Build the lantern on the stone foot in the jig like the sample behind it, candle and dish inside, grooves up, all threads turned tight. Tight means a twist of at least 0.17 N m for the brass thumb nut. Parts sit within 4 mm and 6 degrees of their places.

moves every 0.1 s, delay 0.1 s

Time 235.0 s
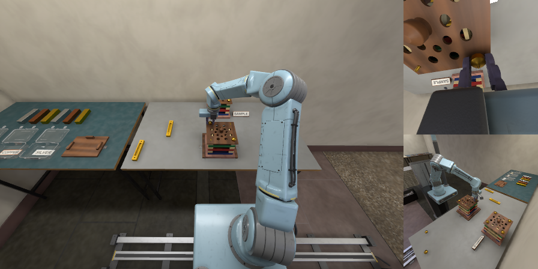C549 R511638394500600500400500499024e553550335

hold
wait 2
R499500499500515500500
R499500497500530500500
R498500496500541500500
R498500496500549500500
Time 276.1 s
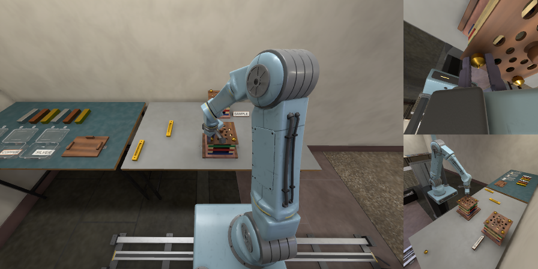C549 R506638361500600501583500556024e530529310

R499500505499559499500
R501500505500557499500
R502501505500557499500
R503501504500558500500
R504501503500558500500
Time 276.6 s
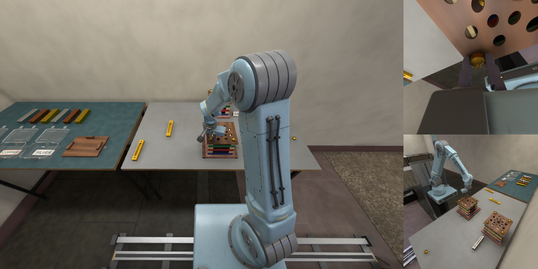C549 R506638365500600501582500442024e521530308

R505501502499558499500
R505501502499558499500
R506501500499558499500
R506501499500558500500
R506501498500559500500
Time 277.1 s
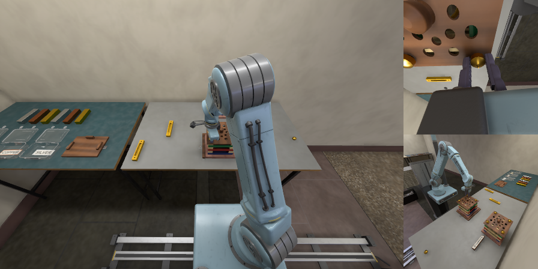C549 R508638366500600500497500400024e512532306

R505501497499558499500
R505501496499557499500
R504501495500558500500
R503501494500558500500
R502501494500557499500
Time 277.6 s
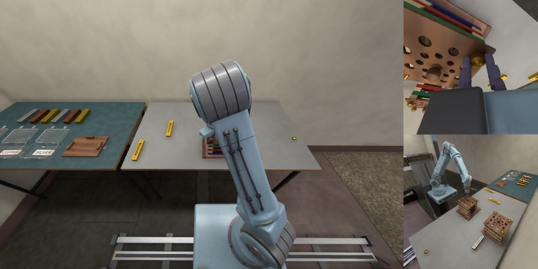C549 R511638365499600500410500456024e501534303

R501500495500551499500
R500501495500542499513
R500500497500526499500e483508496
R501500498500510500500e489506498
R502500499
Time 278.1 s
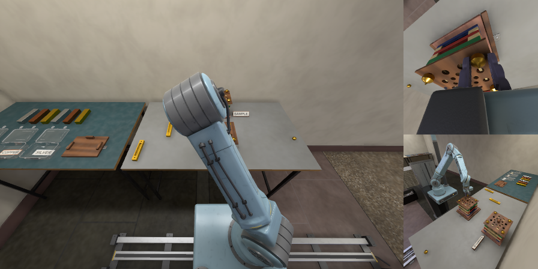C549 R511638362500600500404500528037e491539300

hold
hold
hold
R501500502500485500500
R503499504500469500500
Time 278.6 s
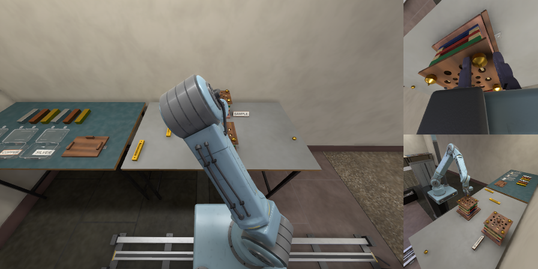C549 R512638362500600500402500520037e493538301

R502499506500455500500
R499500507500447500500
R497500507500443500500
R495500507500442501500
R494500506499442501500
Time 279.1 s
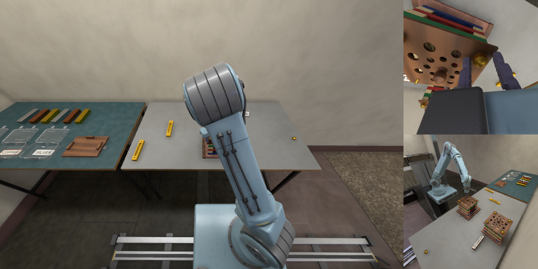C549 R511638366500600500428500430037e504534305

R493500505500442500500
R492500502500443500500
R491500500500442501500
R492500499500442501500
R492500497500442500500
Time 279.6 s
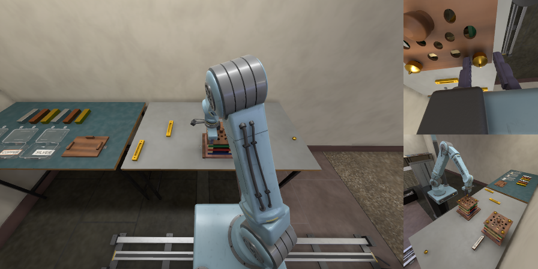C549 R507638367500600500539500408037e514532308

R493500495500442500500
R494500494500443500500
R496500493500442500500
R497500492500443500500
R499500492499442501500
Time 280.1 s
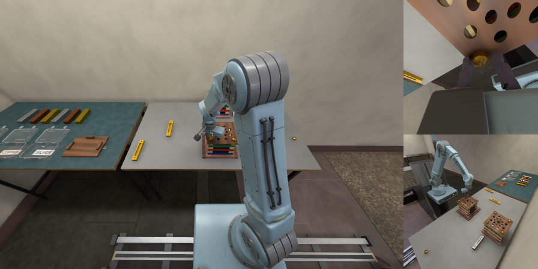C549 R504638363500600500600500491037e522530308

R501499492499442501500
R503500492500442500500
R504500492501442500500
R506500494500442501500
R507500496500443501500
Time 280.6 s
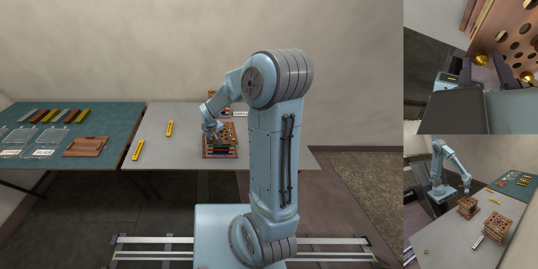C549 R507638359500600500553500585037e532528309

R508500497500443501500
R508500498500445500500
R508500500500445500500
R507500502500445501500
R507500504500445501500
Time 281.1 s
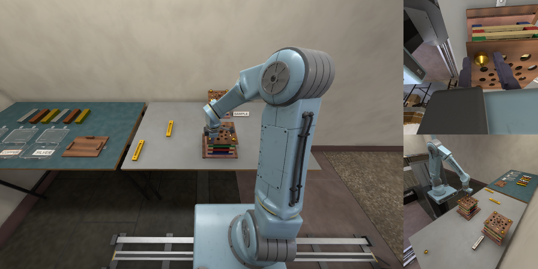C549 R511638359500600500454500589037e542529312

R507500505500445500500
R505500506500444500500
R504501507500445501500
R502501507500450501500
R499501506500459500478
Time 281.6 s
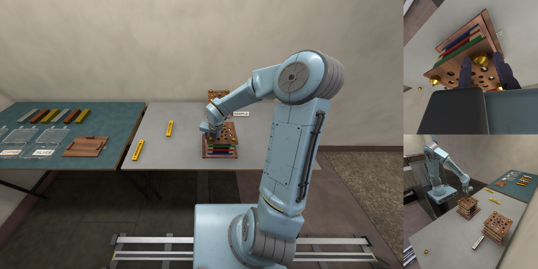C549 R513638363500600500401500511037e552533317

R497501504500473500500
R497501501
R498500500500498500500
hold
hold
R500500498500515500500
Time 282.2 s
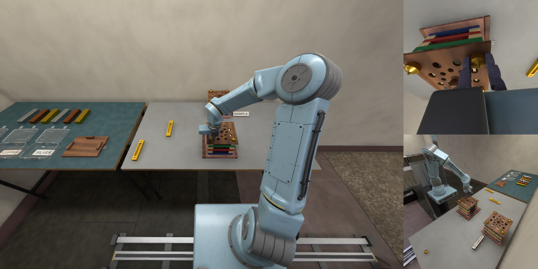C549 R511639363500600500400500494024e554534318

R500500497500531500500
R499500496500543500500
R498500495500551500500
R497500495500555499500
R496500496500556499500
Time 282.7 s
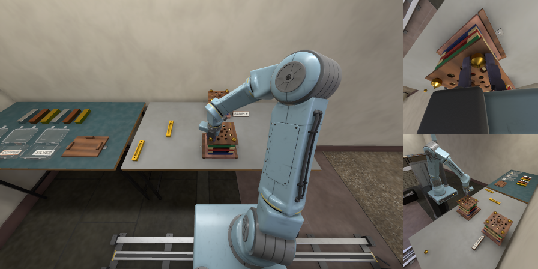C549 R511639361499600500420500560024e546531315

R496500497500557499500
R495500498499556500500
R495500499499557500500
R495500500500558499500
R495500501500559499500
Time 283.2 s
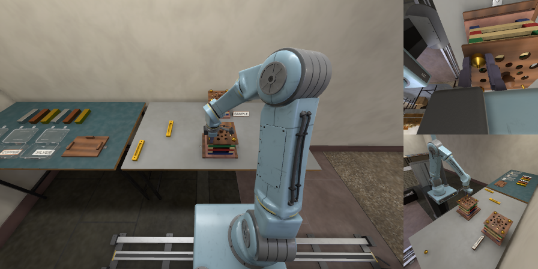C549 R508639360499600500513500599024e536529311

R496500502499559499500
R497500503499558499500
R497500504499559499500
R499500504500559499500
R500500505500559499500
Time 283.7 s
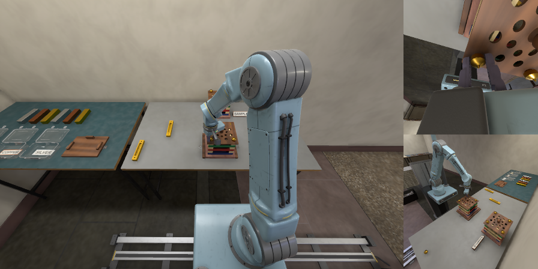C549 R506639362500600501598500522024e526529309

R501500504499558499500
R502500504499559499500
R503500504499559499500
R504500503500559499500
R505500502500559499500
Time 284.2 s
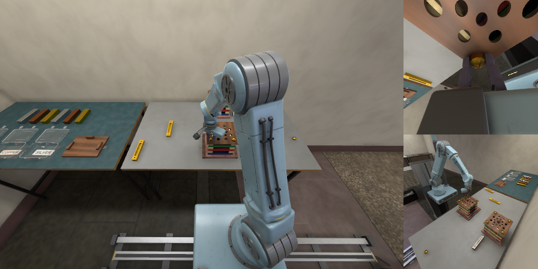C549 R506639365500600500572500431024e517531308

R506501501499559500500
R506501500499559500500
R506500499499558499500
R505501497499559499500
R505501496500558500500
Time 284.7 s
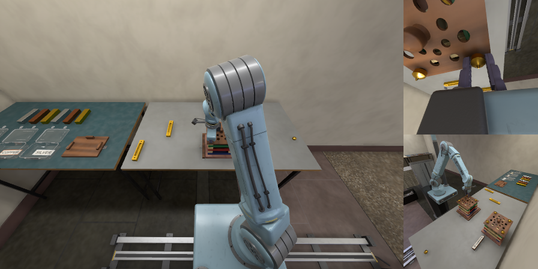C549 R509639366500600500470500405024e508533306

R504501495500558500500
R503500495499558499500
R502501494499558499500
R501501494500558500500
R500500494500552499500
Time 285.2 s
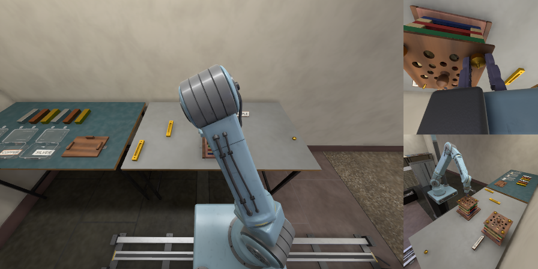C549 R511639363500600500400500494024e496537302

R500500496500542499513e475513493
R500500497500527500500e478512495
R501500498
R502501499500502499500
Re496503499
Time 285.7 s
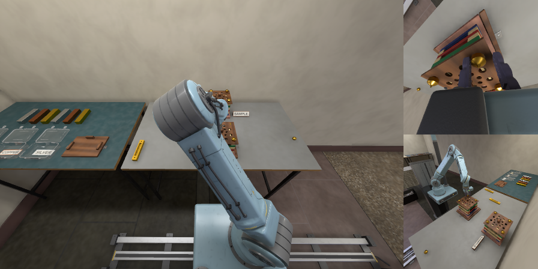C549 R512639362499600500406499535037e488541300

hold
hold
R502499502500485500500
R503499504500468500500
R502499506500455501500
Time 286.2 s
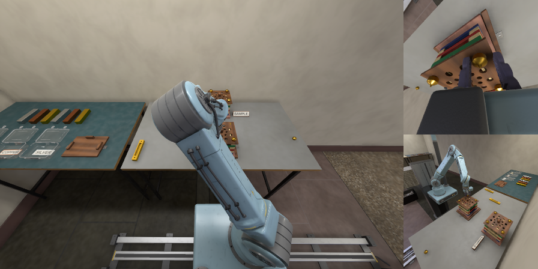C549 R512638362500600500402500520037e491539301

R499500507500447501500
R497500507500443500500
R496499507500442500500
R494500506500441501500
R493500505500441501500
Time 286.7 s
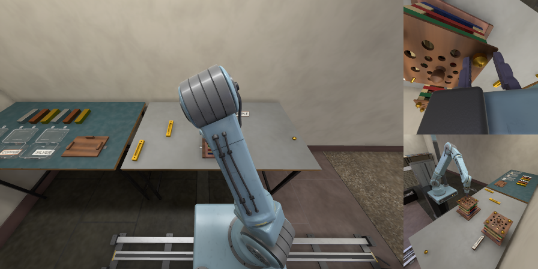C549 R511638366500600500432500427037e504534305

R492500503500442500500
R492500501500442500500
R492500499500442500500
R492499498499441500500
R493500496499442500500
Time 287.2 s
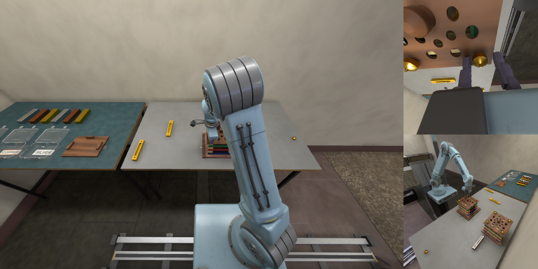C549 R507638367500600500534500406037e513532307

R494500495500442501500
R495500493500441501500
R497500491500442500500
R499500491500441500500
R501499492500442501500
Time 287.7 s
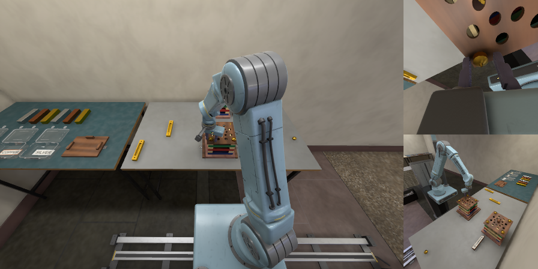C549 R504638363500600500599500488037e522529308

R502500492500442501500
R504501493500442500500
R505500494500442500500
R507500495500442500500
R508500496500443501500
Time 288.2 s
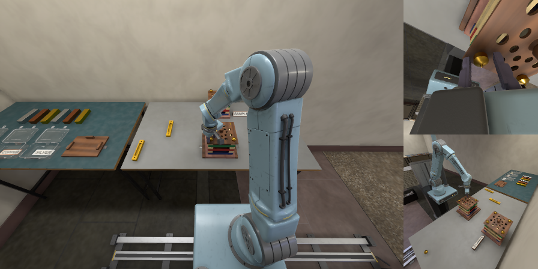C549 R506638360500600500556500583037e532528309

R508500498500444501500
R508500500500444500500
R508500502500443500500
R507500504500444501500
R507500505500445501500
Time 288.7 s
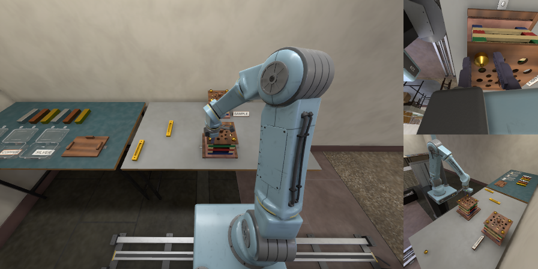C549 R511638360500600500445500583037e543529312

R506500506500445500500
R504500507500445500500
R501501507500450501500
R498501506500459501478
R497501504500472500500
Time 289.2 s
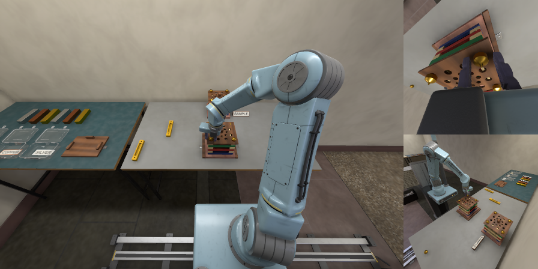C549 R512639363500600500401500511037e552533317

hold
R498500500500498500500
hold
hold
R500500498500515500500
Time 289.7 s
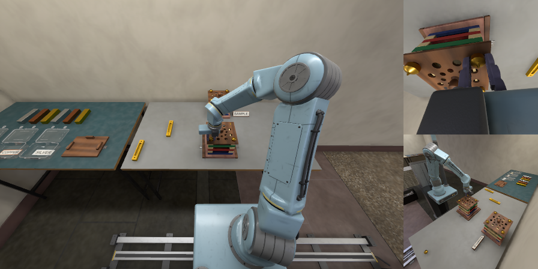C549 R511639363500600500400500494024e552534318

R500500497500531500500
R499500495500544500500
R498500495499552500500
R497500495499555499500
R496500496500556499500
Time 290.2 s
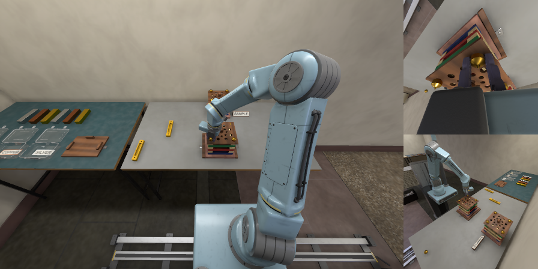C549 R511639362499600500421500561024e545531314

R495500497500556499500
R495500498500556499500
R495500499500557499500
R495500500500556499500
R495500501500557500500
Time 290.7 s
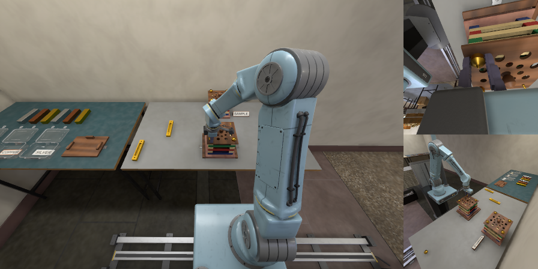C549 R508639360500600500524500597024e535529311

R495500502500558500500
R496500503499560499500
R497500504499560499500
R498500505500559499500
R499500505500559500500
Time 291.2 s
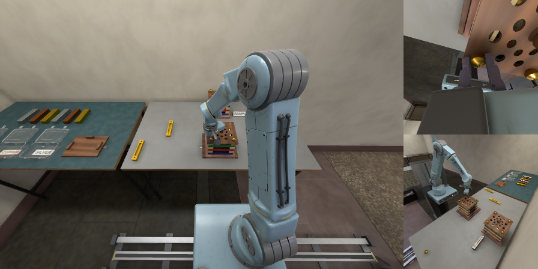C549 R506639362500600500598500522024e525529309

R501501505500559500500
R502501505500559499500
R503501504500559499500
R504501504499560499500e479504497
R505501502499559500500e479505497
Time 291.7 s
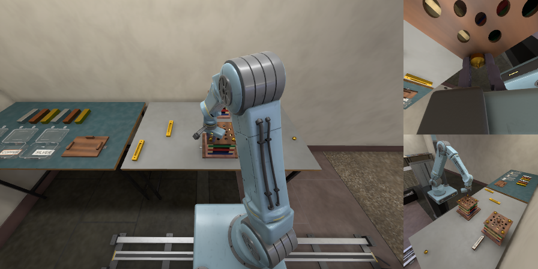C549 R506639365500600500563500422024e515531307

R505501501500559499500e481504496
R506501500500559499500e482504496
R506501499500560500500e481505496
R506501498500559500500
R505501496500558500500
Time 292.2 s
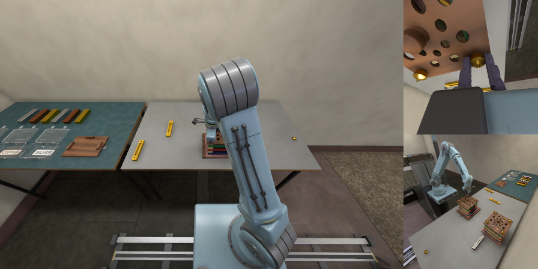C549 R509639366500600500468500405024e505534305

R504501495499559499500
R504501495499559499500
R502500494500559499500
R501500494500559500500
R500501494500553500500
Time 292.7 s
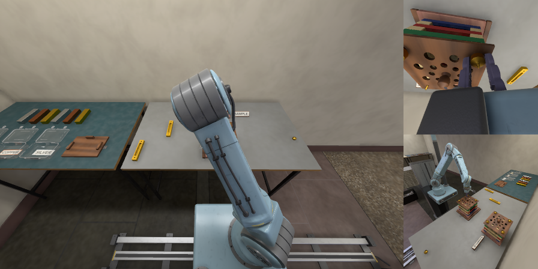C549 R511639363500600500400500497025e492539301

R499501495500544499512
R499501496500528500500e479513495
R501501498500512500500e485510497
hold
R502500500
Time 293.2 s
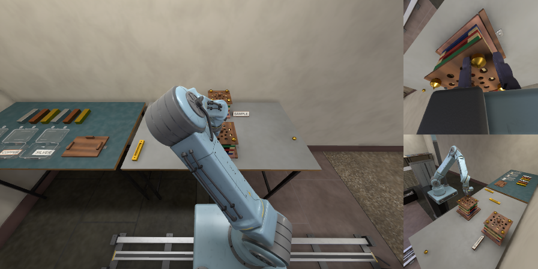C549 R512639362500600500409500541037e483544299

hold
hold
R500499500
R500495500
R500488500e500497494
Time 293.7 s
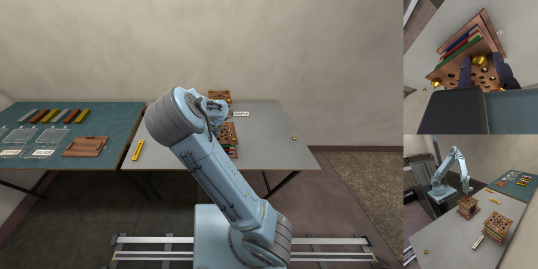C549 R512637362500600500409500541037e483544299

R501475500500499500500e497496489
R504464501500496500496e503490486
R515467504500489500500
R529479507500480500500
R543496511499469501500
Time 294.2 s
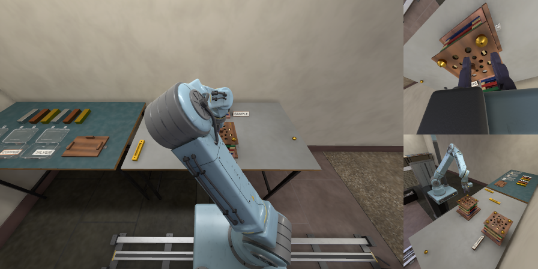C549 R518624363500600500403500525033e490537296

R552507513500462501500
R555513514500460500500
R555513513500460500500
R554514513500460500500
R554515513500460500500
